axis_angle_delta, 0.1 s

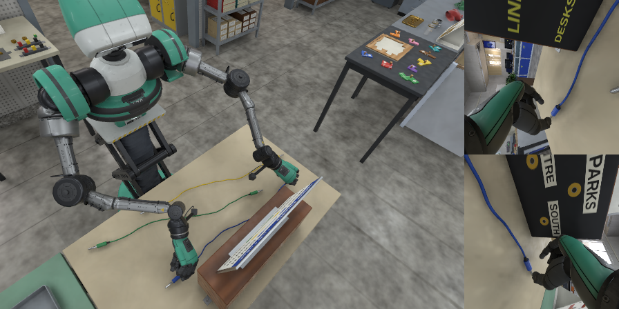R 616 -233 46, 8 -64 -77, 99 13 0, 19, tips 15 23 124, 15 70 125, 6 43 74, -10 40 66, -21 39 60. L 646 366 47, 3 63 -78, -100 4 0, 19, tips 15 -23 125, 15 -70 126, 6 -43 74, -10 -40 66, -22 -39 60. Base. Camera 843 -329 991, -38 49 -78, 71 70 9

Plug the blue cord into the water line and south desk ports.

right position: 0.0 -0.2 -0.8; rotation: 0.00 0.01 1.00 1.0; thumb: 0.0 0.0 0.0; index: -0.1 0.0 0.0; middle: 0.0 0.0 0.0; ring: 0.0 0.0 -0.1; little: 0.0 0.0 -0.1
left position: 0.0 0.4 -0.8; rotation: 0.00 0.03 -1.00 0.5; gripper: 1.9; thumb: 0.0 0.0 0.0; index: 0.0 0.0 0.0; middle: 0.0 -0.1 0.0; ring: 0.0 0.0 0.0; little: 0.0 0.0 0.0
